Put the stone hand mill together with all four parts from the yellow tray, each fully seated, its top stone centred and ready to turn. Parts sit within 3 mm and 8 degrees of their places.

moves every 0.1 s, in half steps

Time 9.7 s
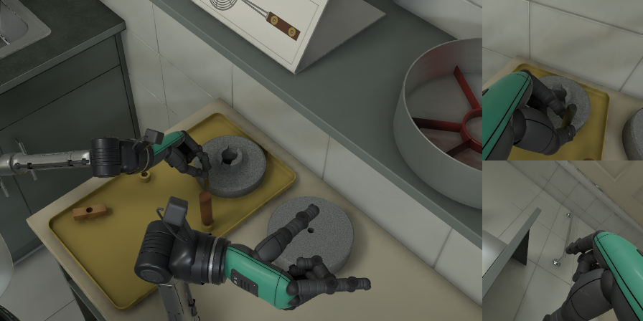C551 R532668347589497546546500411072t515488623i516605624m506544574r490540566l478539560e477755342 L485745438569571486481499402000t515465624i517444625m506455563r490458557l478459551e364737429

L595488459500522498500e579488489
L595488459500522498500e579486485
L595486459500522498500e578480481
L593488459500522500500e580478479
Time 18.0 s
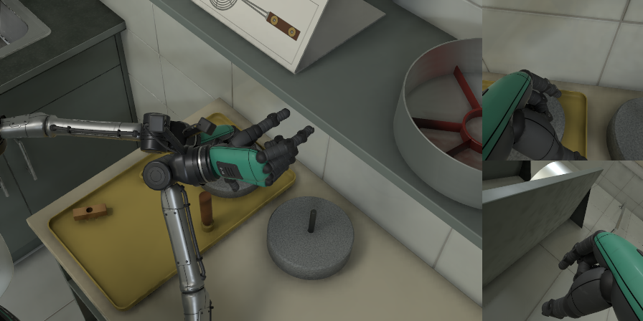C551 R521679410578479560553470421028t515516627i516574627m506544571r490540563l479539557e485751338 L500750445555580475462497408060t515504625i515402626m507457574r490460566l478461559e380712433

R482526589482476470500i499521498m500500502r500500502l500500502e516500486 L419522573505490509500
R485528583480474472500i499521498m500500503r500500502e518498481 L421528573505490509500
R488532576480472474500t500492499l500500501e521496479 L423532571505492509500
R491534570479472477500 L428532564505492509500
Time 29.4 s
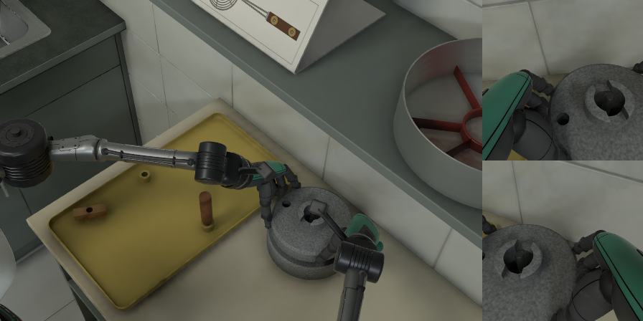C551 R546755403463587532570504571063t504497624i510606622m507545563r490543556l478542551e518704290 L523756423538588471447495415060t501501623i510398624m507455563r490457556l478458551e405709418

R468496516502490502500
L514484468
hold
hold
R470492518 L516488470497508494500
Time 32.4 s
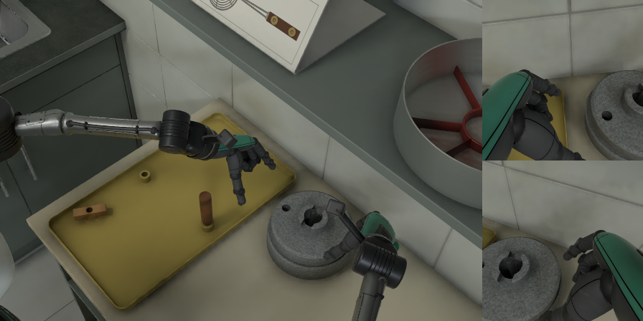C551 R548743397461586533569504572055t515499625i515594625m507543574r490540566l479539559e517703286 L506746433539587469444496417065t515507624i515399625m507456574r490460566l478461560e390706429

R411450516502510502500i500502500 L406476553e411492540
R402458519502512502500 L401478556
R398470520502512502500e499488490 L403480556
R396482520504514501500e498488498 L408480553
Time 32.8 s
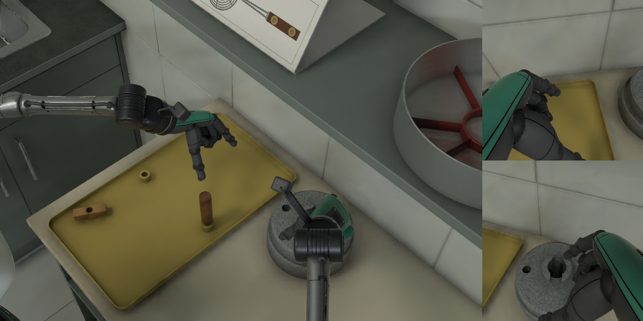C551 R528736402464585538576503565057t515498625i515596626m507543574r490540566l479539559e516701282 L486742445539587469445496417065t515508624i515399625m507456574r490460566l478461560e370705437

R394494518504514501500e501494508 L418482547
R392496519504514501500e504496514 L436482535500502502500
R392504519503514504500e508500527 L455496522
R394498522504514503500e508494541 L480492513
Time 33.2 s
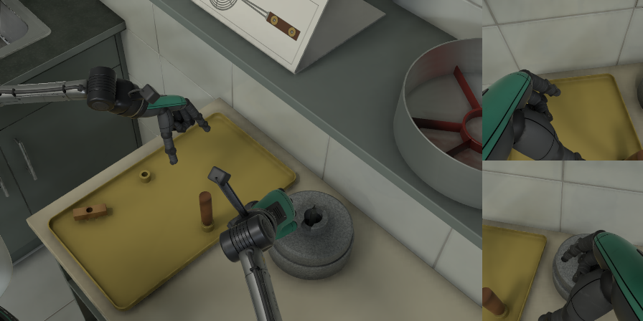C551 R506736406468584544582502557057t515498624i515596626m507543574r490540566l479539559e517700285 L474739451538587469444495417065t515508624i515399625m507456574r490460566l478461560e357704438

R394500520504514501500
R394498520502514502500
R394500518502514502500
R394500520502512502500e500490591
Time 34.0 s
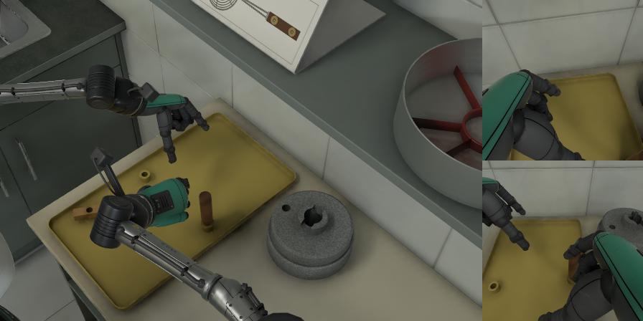C551 R462736416477581554592500539057t515498624i515596626m507543574r490540566l479539559e515697322 L474739452538587469444495417065t515508624i515399625m507456574r490460566l478461560e357704438

R395518518504518501500e444500627
R397528518502516502500e435510620
R400538520502512502500e428518609
R406548519502508502500e426526593
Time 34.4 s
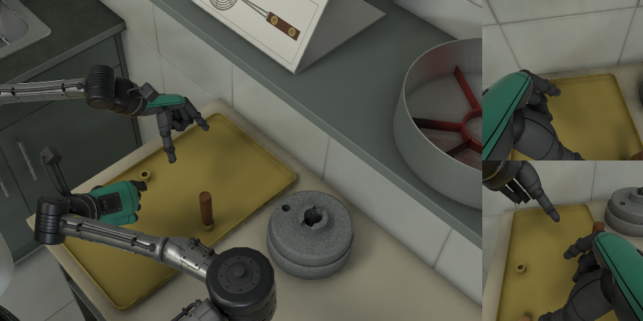C551 R441742420483580558596500529057t515498624i515596626m507543574r490540566l479539559e503698347 L474739452538587469444495417065t515508624i515399625m507456574r490460566l478461560e357704438

R413556516502506500500e426534579
R425560512500508500500e430538564
R437558511500508502500e436536549
R453546508
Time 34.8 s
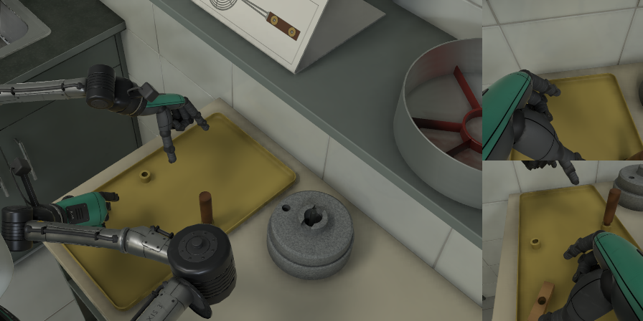C551 R426754423486579559597500523057t515498624i515596626m507543574r490540566l479539559e488705361 L474739452538587469444495417065t515508624i515399625m507456574r490460566l478461560e357704438

R471532506502502502500
R486516502
hold
hold
hold
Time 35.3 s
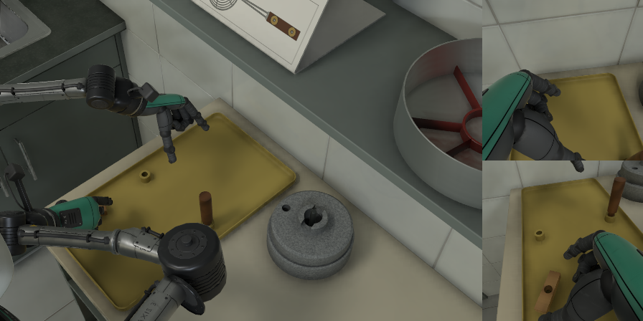C551 R423758423486579560597500523057t515498624i515596626m507543574r490540566l479539559e484708363 L474739452538587469444495417065t515508624i515399625m507456574r490460566l478461560e357704438

R499512504
R497526510
R496540517e488530504
R497546521e488546500
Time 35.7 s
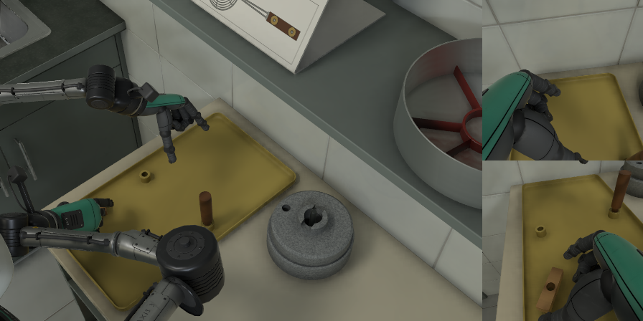C551 R423762425486579560597500523057t515498624i515596626m507543574r490540566l479539559e483711364 L474739452538587469444495417065t515508624i515399625m507456574r490460566l478461560e357704438

R496542519e489552495
R498530512e491546493
R499516506500502500500e493530495
hold
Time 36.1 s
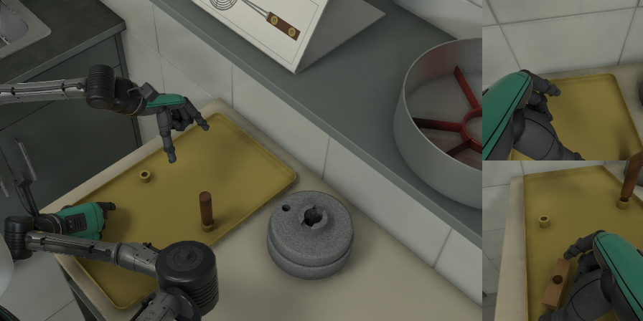C551 R422770428486579560597500522057t515498624i515596626m507543574r490540566l479539559e481721363 L474739452538587469444495417065t515508624i515399625m507456574r490460566l478461560e357704438

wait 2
Rt500502500i500498500
Rt500505500i500496500
hold
Rt500504500i500496500
Rt500504500i500496500
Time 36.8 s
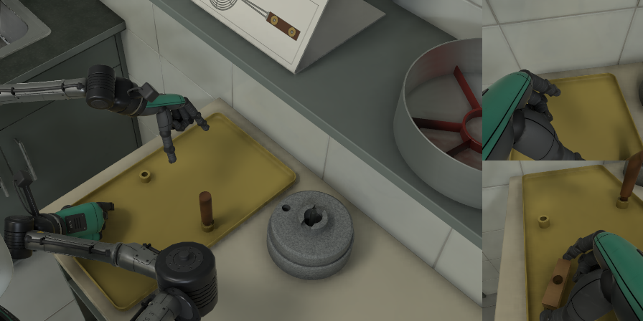C551 R422769428486579560598500522048t515504625i515590626m507543574r490540566l479539559e481721363 L474739452538587469444495417065t515508624i515399625m507456574r490460566l478461560e357704438

Rt500504500
Rt500504500i500496500
Rt500504500i500497500
Rt500504500i500496500
Rt500506500i500495500
Rt501519499i502481499m500500498r500500497l500501498
Rt502532495i503469495m500500497l501500497
Rt502535494i503466494m500500497r500500497
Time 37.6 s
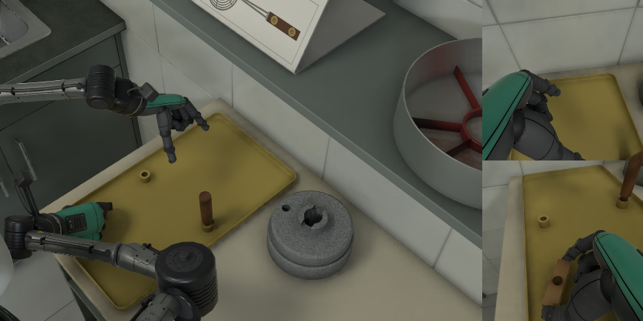C551 R422769428486579560598500522041t515509625i516586625m507543571r490540564l479539557e481721363 L474739452538587469444495417065t515508624i515399625m507456574r490460566l478461560e357704438

Rt503536493i503465493m500500497r500500497l501501497
R500498500i503464493m500500497r500500497l501500498
R500484500m500500497r500500497l500500498
R504466497m500500497r500500497l500500498
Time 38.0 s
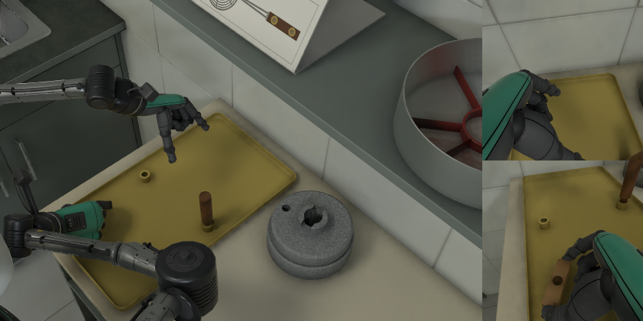C551 R422767428486579560598501522040t515509625i516586626m507543568r490540560l479539554e481720363 L474739452538587469444495417065t515508624i515399625m507456574r490460566l478461560e357704438

R522452495500496500500
R543448492500492498500m500500497r500501497l500501498e551464477
R571448488500488498500e577458455
R589450484500484500500e592460431
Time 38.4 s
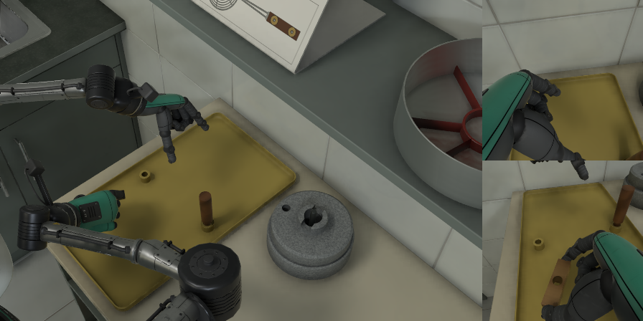C551 R433757427483579559596500528040t515509625i516586626m507543565r490541557l479540552e491714358 L474739452538587469444495417065t515508624i515399625m507456574r490460566l478461560e357704438

R599452483500482500500m500501498r499501499l500501499e593462413
R599452483502484500500e586462404
R597452483502484500500e575466397
R597452483500484500500m500501499r500501499l500501499e566470390
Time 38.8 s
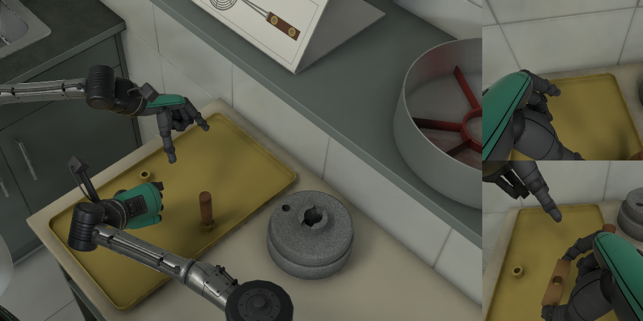C551 R453747423475579557592500540041t515509625i516586626m507544563r490542557l478541551e508706338 L474739452538587469444495417065t515508624i515399625m507456574r490460566l478461560e357704438

R599454483500482500500e551474386
R601456482500482500500e541478383
R601460482500482498500e529482387
R603466482500484498500e518488395
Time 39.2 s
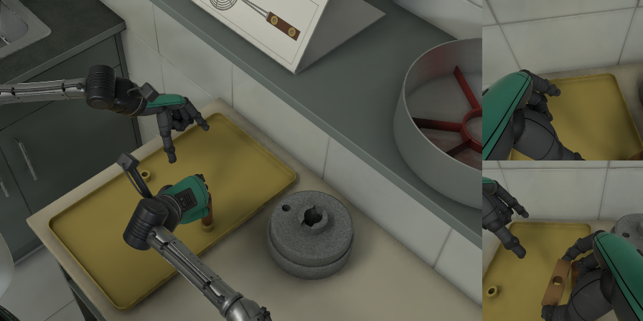C551 R474739419468579553586500552041t515509625i516586626m507545563r490542556l478542551e517702314 L474739452538587469444495417065t515508624i515399625m507456574r490460566l478461560e357704438

R605472482500484500500e510490398
R606478482500482500500
R608484481500482500500
R608490481500482500500
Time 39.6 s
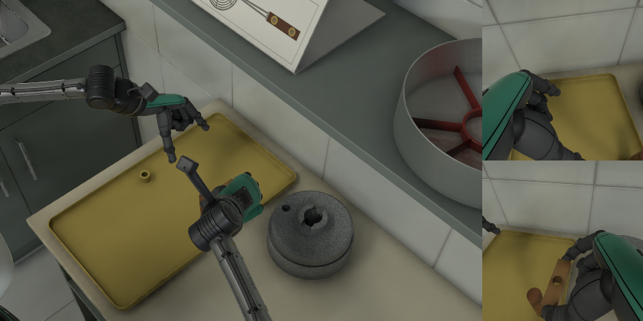C551 R493734415462579549579500561041t515509625i516586626m507545563r490542556l478542551e518701295 L474739452538587469444495417065t515508624i515399625m507456574r490460566l478461560e357704438

R608498481500482500500
R609502483500482498500
R611506483500482498500
R608508481500482498500
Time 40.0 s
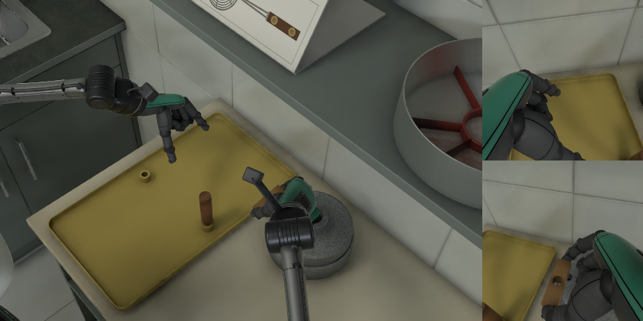C551 R519735411455579543570500572041t515509625i516586626m507545563r490542556l478542551e517702287 L474739452538587469444495417065t515508624i515399625m507456574r490460566l478461560e357704438

R608508481500482500500t504536492r500501500
R606508482500482500500e502502514
R599508485500482498500
R583510487500484498500
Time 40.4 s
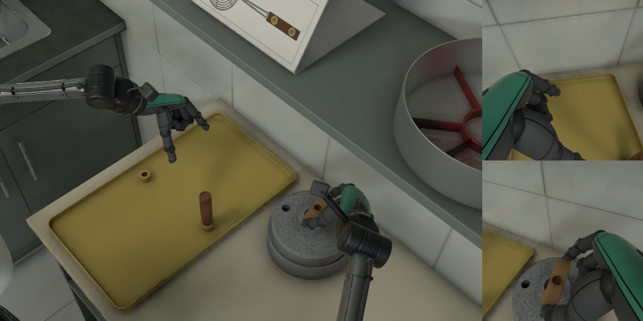C551 R540737407450579537560500580041t517510625i516586626m507545563r490543556l478542551e518703290 L474739452538587469444495417065t515508624i515399625m507456574r490460566l478461560e357703438

R548520496500488498500
R519522504
R503514506
R498504502
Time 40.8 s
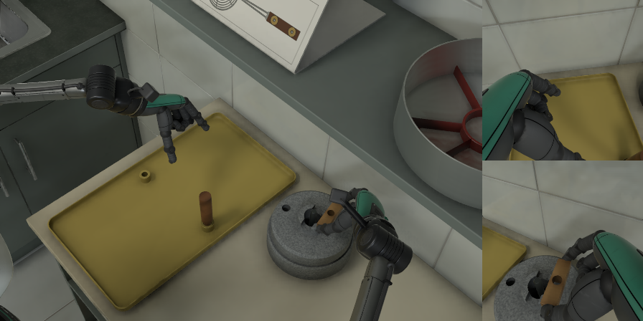C551 R544740407449579535556500583041t517510625i516586626m507545563r490543556l478542551e518705294 L474739452538587469444495417065t515508624i515399625m507456574r490460566l478461560e357703438

hold
hold
R493500505500500502500
R483500512498498502500
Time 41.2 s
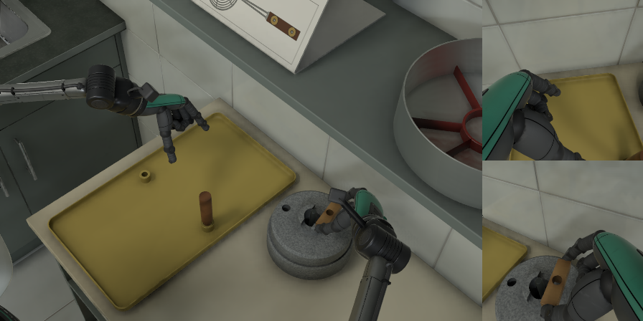C551 R543740408449579535556500583041t517510625i516586626m507545563r490543556l478542551e518705294 L474739452538587469444495417065t515508624i515399625m507456574r490460566l478461560e357703438

R474500520498498502500
R473498522498498502500
R475498522498498502500
R480498517498498502500
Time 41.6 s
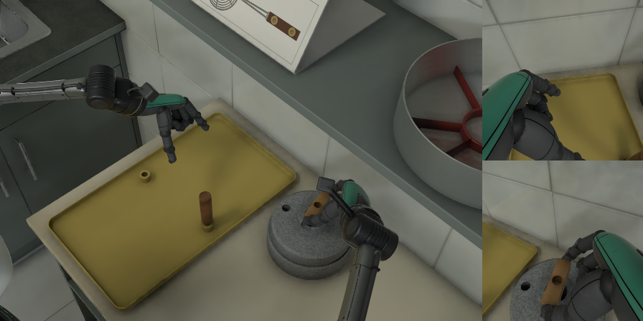C551 R538740412447578533555502584041t517510625i516586626m507545563r490543556l478542551e518705297 L474739452538587469444495417065t515508624i515399625m507456574r490460566l478461560e357703438

R489500508
hold
hold
hold
R500502500500502500500
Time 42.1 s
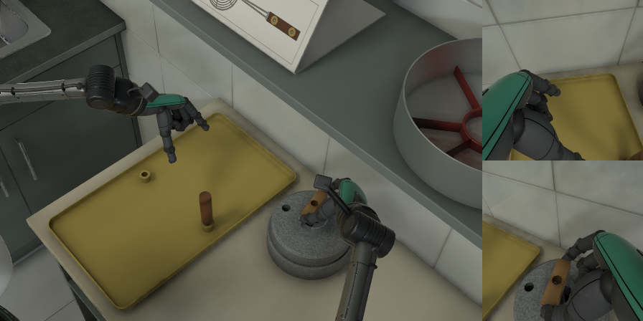C551 R537740413447578532555503584041t517510625i516586626m507545563r490543556l478542551e518705298 L474739452538587469444495417065t515508624i515399625m507456574r490460566l478461560e357703438

R500504500
R500508500t501535493
R500510500
R500510500
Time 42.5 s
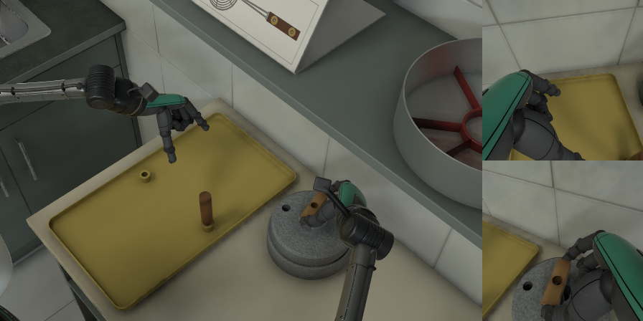C551 R537742413447578533556503583041t516510625i516586626m507545563r490543556l478542551e518705298 L474739452538587469444495417065t515508624i515399625m507456574r490460566l478461560e357703438

R500510500
R500510498
R500510498
R502510498
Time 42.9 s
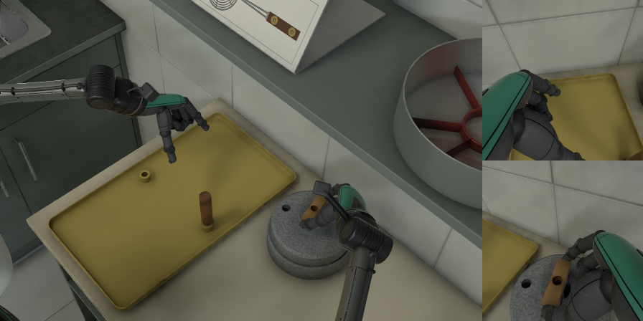C551 R537745413447578533556503583041t516510625i516586626m507545563r490543556l478542551e518706297 L474739452538587469444495417065t515508624i515399625m507456574r490460566l478461560e357703438

R502510498
R500510498
R500510498
R498506500
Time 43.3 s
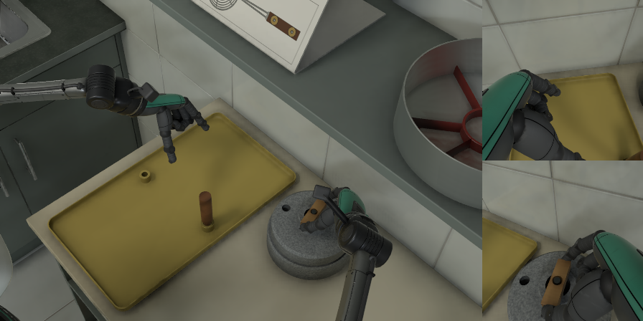C551 R537747412447578533556503583041t516510625i516586626m507545563r490543556l478542551e518707297 L474739452538587469444495417065t515508624i515399625m507456574r490460566l478461560e357703438

R498502500
R496502501
hold
R498500500e502492502
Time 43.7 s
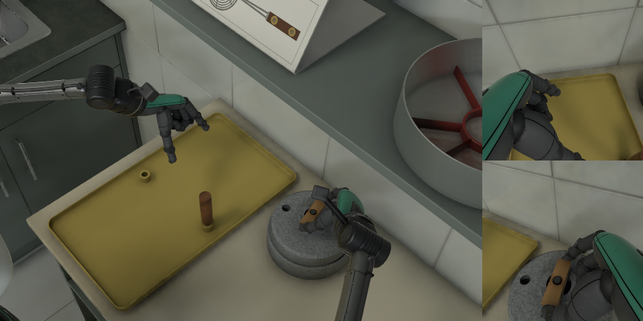C551 R537747412447578533556503583041t516510625i516586626m507545563r490543556l478542551e518707297 L474739452538587469444495417065t515508624i515399625m507456574r490460566l478461560e357703438

R498502500
R500506500
R500508500
R500510498
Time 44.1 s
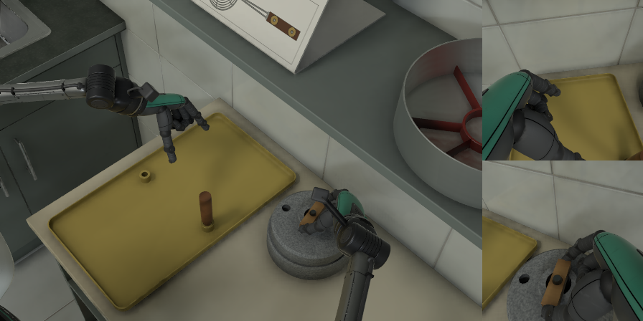C551 R537749412447578533556503583041t516510625i516586626m507545563r490543556l478542551e518706297 L474739452538587469444495417065t515508624i515399625m507456574r490460566l478461560e357704438

R502508498
R502506500
R500502500
hold
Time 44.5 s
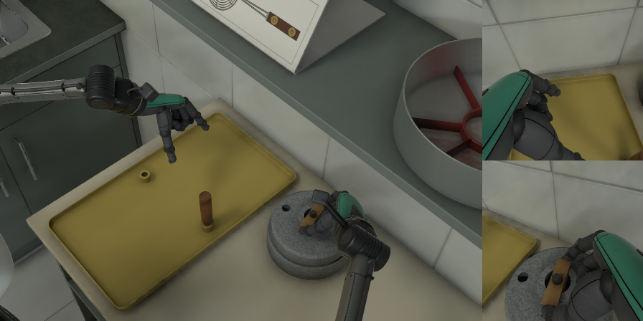C551 R537750412447578533556503583041t516510625i516586626m507545563r490543556l478542551e518707297 L474739452538587469444495417065t515508624i515399625m507456574r490460566l478461560e357704438

Rt503535493
Rt502529495i501471496 Lt500497500i500501500
Rt501511500i500489500 L499504492499496496500t500492500i500507500
R500500500t500499500i500501500 L497512480497492494500t500488500i500511500
Rt500499500i501501500 L495522462496488488500t500488500i500511500
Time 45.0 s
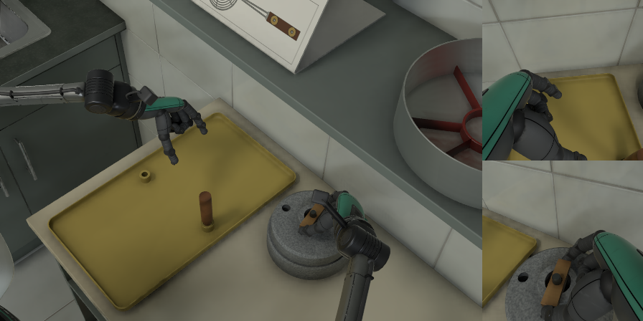C551 R537750412447578533556503583043t516508625i515587626m507545563r490543556l478542551e518707297 L474740450541586469446495416054t515500624i515406626m507456574r490460566l478461560e356705438

Rt500499500i501502500 L493530448496484484500t500488500i500511500
R500498500t500498500i500502500 L491538437494478483500t500488500i500512500
R502496498t500495500i500505500m500500501r500500501l500500501 L493542430493476479500t500489500i500511500
R507486495t499489499i499510500m500499505r500498503l500498504 L493542430493476479500t500493500i500506500l501500499
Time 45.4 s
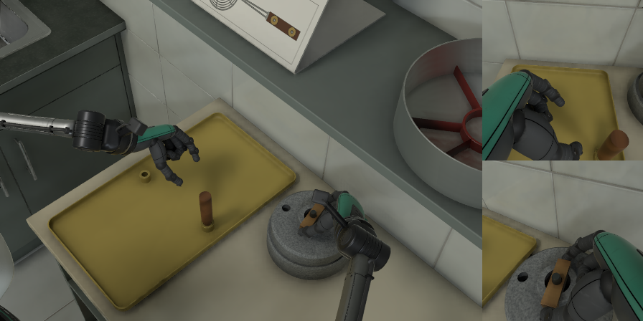C551 R537750412447578533556503583048t516505625i516590626m507545563r490543556l478542551e518707297 L473747438555579473458499409032t515486624i515420626m507456574r490460566l478461560e351711438

R513476490t499491500i499507500m500498507r500497504l500499503 L494536438493478481500t500502500i500501500
R518462483t499495500i499502500m500498508r500499505l501498505 L496526452496484486500t500499500i500502500e501530494
R523452477m499500506r500499503l501500503 L497518466497490490500t501492498i501512498m500500499r500500499l500500499e503518496
R523440465t500501500m499500504r500500502l500500503 L498510482t500499500i500502500m500500501r499500500l500500501
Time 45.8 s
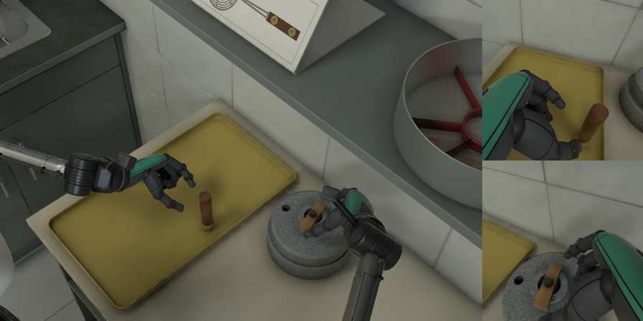C551 R541742409447578533556503583058t515497625i515596626m507543571r490541562l478540556e518705296 L472753428567571479470500405027t515483624i515426625m507456574r490460566l479461559e351718437

R518434453m500501503r500500502l500500502 L499504494500498498500t499500500r500500501l500500501
R513432450m500500502r500500502 Lt499503501r500500501
R512438452r500500502l500500501
R509452464r500500502l500500501
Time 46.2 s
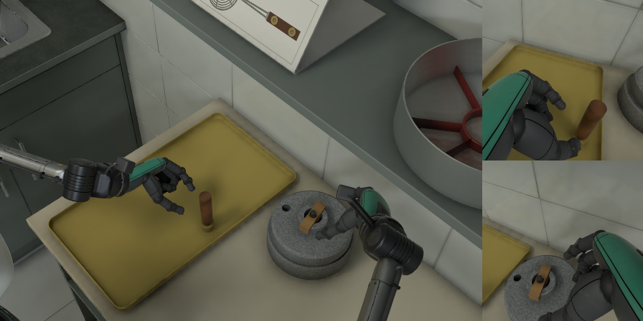C551 R544731400447578533556503583057t515498625i515596626m506544574r490541564l478540558e518702289 L472753427568571479471500404027t515482624i515425626m507456575r490460566l479461560e351719436

R507468475r500500502
R502484488
hold
Rl501499501
R500500500
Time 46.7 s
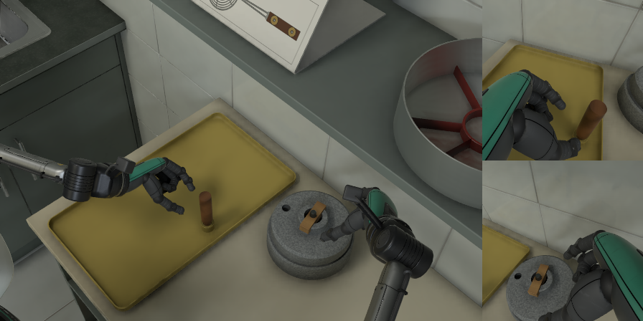C551 R545725396447578533556503583057t515498625i515596626m506543574r490540566l478540559e517701287 L472753427568571479471500404027t515482625i515425626m507456575r490460566l479461560e351719436

L500500498
L508506497
L519512493
L531518490
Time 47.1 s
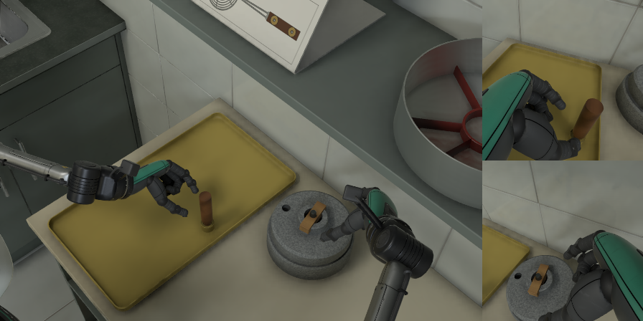C551 R545725396447578533555503583057t515498625i515596626m506543574r490540566l479539559e517701287 L475755426567571479471500404027t515482625i515425626m507456575r490460566l479461560e353720436

L537520487
L535516489
L529510492
L517504494
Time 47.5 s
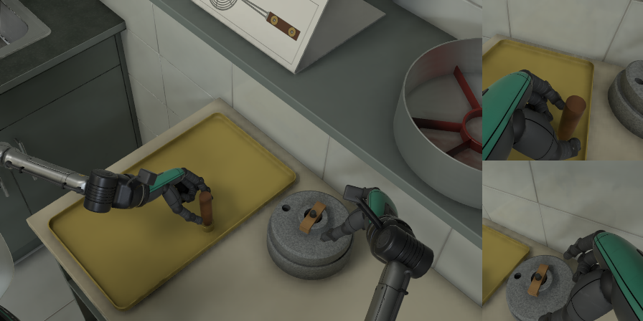C551 R545725396447578533555503583057t515498625i515596626m506543574r490540566l479539559e517701287 L482758424567571479470500404027t515482625i515425626m507456575r490460566l479461560e360723435

hold
hold
L498500500
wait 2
Lt500493500i500506500
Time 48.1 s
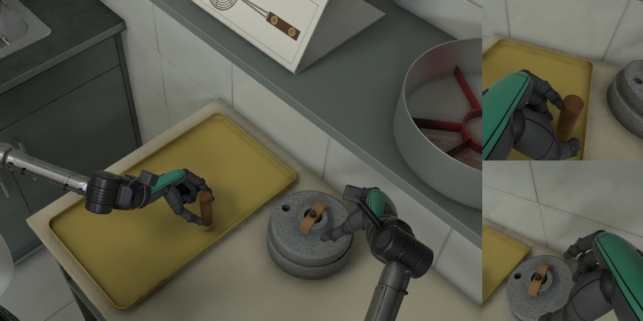C551 R545725396447578533555503583057t515498625i515596626m506543574r490540566l479539559e517701287 L482758424567571479471500404027t515482625i515425626m507456575r490460566l479461560e361723435

hold
Li500506500
Lt500495500i500506500
Lt500495500i500506500
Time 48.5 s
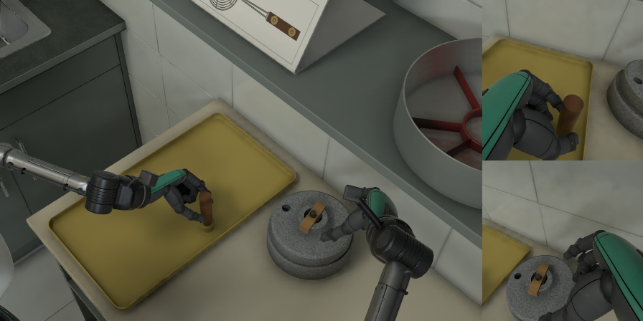C551 R545725396447578533555503583057t515498625i515596626m506543574r490540566l479539559e517701287 L482758424567571479471500404015t515475625i515432626m507456575r490460566l479461560e361723435

Lt500495500i500506500
Lt500495500i500506500
Lt500499499i500502499
Lt500493498i501508498m500500499r500500499l500500499
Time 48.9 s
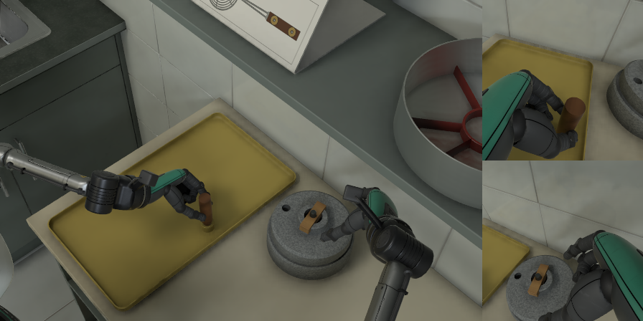C551 R545725396447578533555503583057t515498625i515596626m506543574r490540566l479539559e517701287 L482758424568571479471500404011t515472625i515436626m507456575r490460566l479461560e361723435

Lt501487496i502514495m500500497r500500497l500500497
Lt502482494i503517494
Lt502482495m500500497r500500497
Lm500500497r500500497l501499497
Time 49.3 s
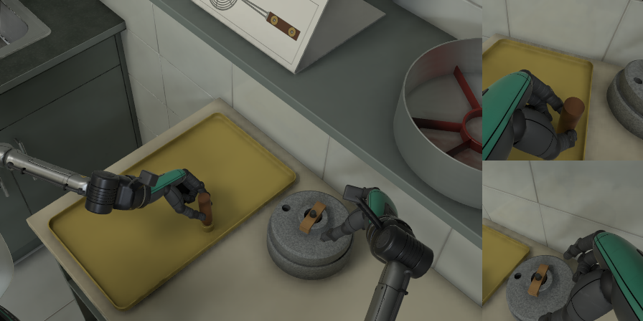C551 R545725396447578533555503583057t515498625i515596626m506543574r490540566l479539559e517701287 L482758424567571479471500404009t515471624i516437625m507456571r490460563l479461557e361723435

Lm500500497r500500497
L500492500m500500497r500500497
L500476500m500500497r500500497l500500498e503482506
L502456500e505472507
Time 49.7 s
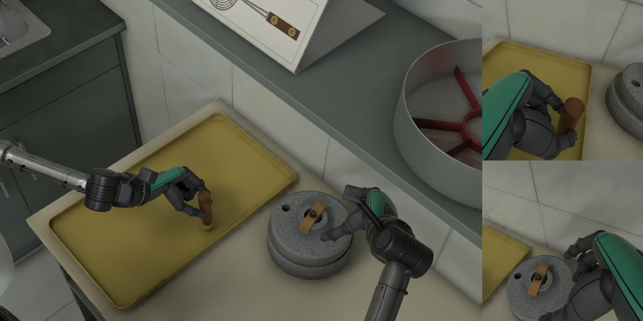C551 R545725396447578533555503583057t515498625i515596626m506543574r490540566l479539559e517701287 L482755424568571479471500404009t515471624i516437625m507456568r490460560l479460554e361722436

L508438501m500500497r500499497l500500498e509468507
L523428503e525470503
L547426506m500500497l500499498e546466500
L566426509e564464495
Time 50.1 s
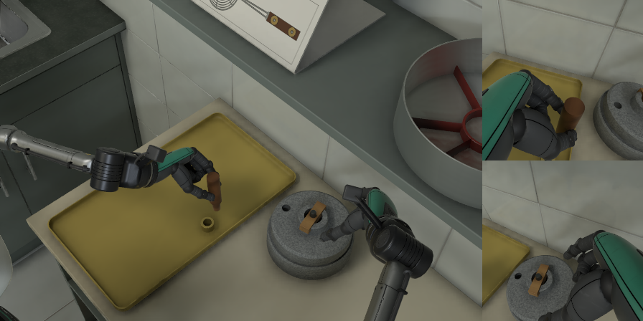C551 R545725396447578533556503583057t515498625i515596626m506543574r490540566l479539559e517701287 L489741425568571479471500404009t515471624i516437625m507456565r490459557l479459552e366715436

L576426510m500499498r499499499e571462490
L574428510e571464486
L568434509e568466481
L557452504t503483495r500498499e556474480
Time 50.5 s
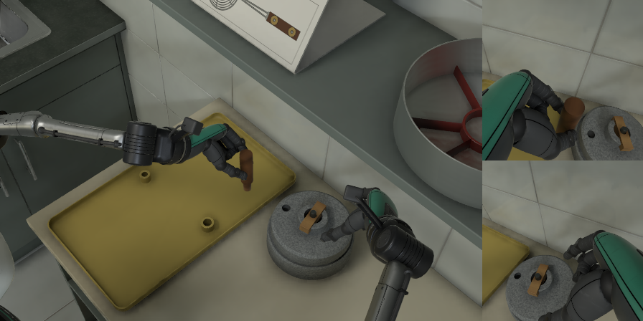C551 R545725396447578533555503583057t515498625i515596626m506543574r490540566l479539559e517701287 L504727427567571479470499404010t515471624i516437625m507455563r490458557l478459551e381708433

L544480500
L528506498
L514508498
hold
